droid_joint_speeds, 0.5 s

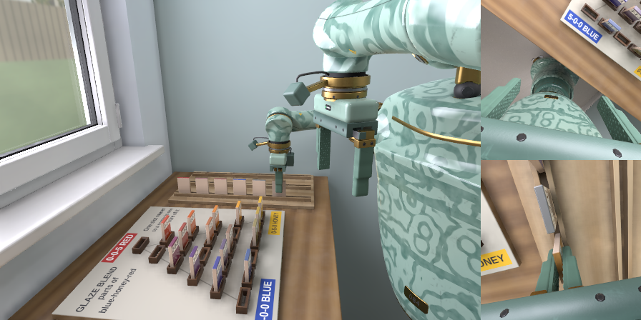R joints 115 125 -102 135 -134 114 0, 238 -492 52, 1 0 -100, -46 -89 0, 7. L joints 140 11 -86 109 -86 107 -120, 328 -14 275, 0 0 -100, -7 -100 0, 110. Torso joints 229. Base. Camera 611 428 466, -25 -92 -31, -96 28 -4

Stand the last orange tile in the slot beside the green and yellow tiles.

[-0.06, -0.04, 0.35, 0.01, 0.08, 0.28, 0.04, 1.00, 0.00, 0.00, 0.00, 0.00, 0.00, 0.00, 0.00, 0.00, 0.000, 0.000, 0.000, 0.000]
